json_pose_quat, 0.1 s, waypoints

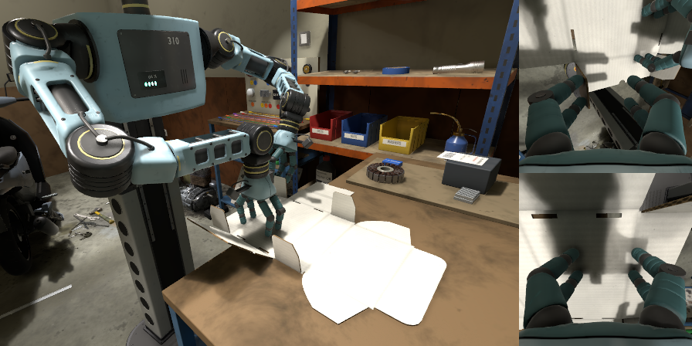R 366 27 867, 0 0 -100, -99 13 0, 70, tips 18 -43 131, 19 43 131, -19 43 131, -19 -43 131. L 315 177 928, -6 -47 -88, -12 -87 47, 58, tips 18 37 131, 19 -37 131, -19 -37 132, -19 37 131. Base. Camera 742 -449 1257, -56 73 -39, 80 59 -6
{"right": {"position": [0.366, 0.027, 0.867], "rotation": [0.003, -0.661, 0.751, 0.000], "gripper": 0.070, "thumb": [0.018, -0.043, 0.131], "index": [0.019, 0.043, 0.131], "middle": [-0.019, 0.043, 0.131], "ring": [-0.019, -0.043, 0.131]}, "left": {"position": [0.315, 0.177, 0.928], "rotation": [0.242, 0.968, -0.065, -0.015], "gripper": 0.058, "thumb": [0.018, 0.037, 0.131], "index": [0.019, -0.037, 0.131], "middle": [-0.019, -0.037, 0.132], "ring": [-0.019, 0.037, 0.131]}, "base": [0.000, 0.000, 0.000]}

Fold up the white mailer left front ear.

{"right": {"position": [0.366, 0.027, 0.859], "rotation": [0.003, -0.661, 0.750, 0.000], "gripper": 0.056, "thumb": [0.018, -0.042, 0.131], "index": [0.019, 0.039, 0.131], "middle": [-0.019, 0.042, 0.131], "ring": [-0.019, -0.043, 0.132]}, "left": {"position": [0.312, 0.140, 0.922], "rotation": [0.243, 0.968, -0.061, -0.015], "gripper": 0.057, "middle": [-0.019, -0.036, 0.131]}}
